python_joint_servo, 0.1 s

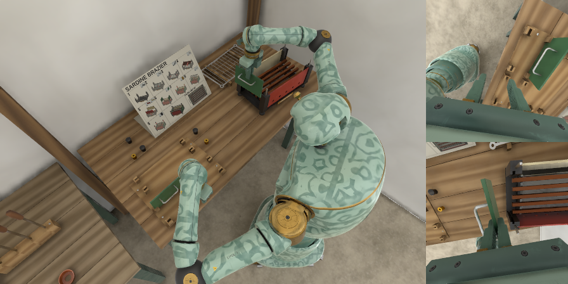R joints 128 63 -101 103 148 -124 98, 475 -342 1059, 0 1 -100, -24 -97 -1, 6. L joints 89 59 -63 127 146 -135 20, 403 253 990, 0 -1 -100, 99 -12 0, 44. Torso joints 260. Base. Camera 168 495 1912, 28 -44 -85, -87 -49 -4
right.servo_j([2.238, 1.091, -1.763, 1.800, 2.591, -2.160, 1.709])
right.gripper.move(0.006)
left.servo_j([1.549, 1.036, -1.101, 2.217, 2.543, -2.360, 0.357])
left.gripper.move(0.044)
torso.move(0.260)
base.move(0.000, 0.000, 0.000)

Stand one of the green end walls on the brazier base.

right.servo_j([2.260, 1.163, -1.792, 1.770, 2.583, -2.191, 1.762])
right.gripper.move(0.000)
left.servo_j([1.547, 1.038, -1.100, 2.218, 2.542, -2.360, 0.356])
base.move(0.000, 0.000, 0.001)
